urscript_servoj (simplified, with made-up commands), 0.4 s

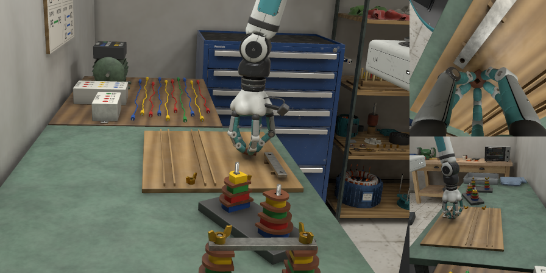R joints 17 40 126 1 15 -3, 438 -116 43, 0 0 -100, 97 -25 0, 23, tips 0 -20 145, 22 -6 147, 12 16 146, -12 16 145, -22 -7 146. Torso joints 763. Base. Camera 671 1071 451, -9 -95 -31, -100 9 4
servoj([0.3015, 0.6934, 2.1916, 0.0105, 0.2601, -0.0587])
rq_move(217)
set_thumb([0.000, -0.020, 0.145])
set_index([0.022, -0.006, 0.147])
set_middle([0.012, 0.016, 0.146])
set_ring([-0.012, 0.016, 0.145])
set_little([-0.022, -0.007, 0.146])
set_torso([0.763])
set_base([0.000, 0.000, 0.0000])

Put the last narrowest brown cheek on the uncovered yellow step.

servoj([0.3012, 0.6177, 2.2149, 0.0086, 0.3131, -0.0565])
rq_move(241)
set_thumb([0.000, -0.013, 0.142])
set_index([0.007, -0.002, 0.138])
set_middle([0.004, 0.006, 0.139])
set_ring([-0.005, 0.007, 0.139])
set_little([-0.008, -0.002, 0.139])
set_base([0.000, 0.000, -0.0001])
